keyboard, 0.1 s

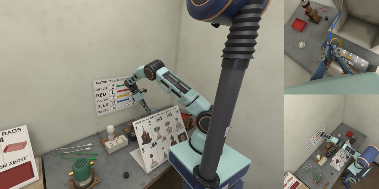R 59 480 948, 55 84 -7, -15 2 -99, 11. Base. Camera 671, 1 34 94, 100 -2 0

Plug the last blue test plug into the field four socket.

> a4 f16 s3 k1 q1 l2 x11
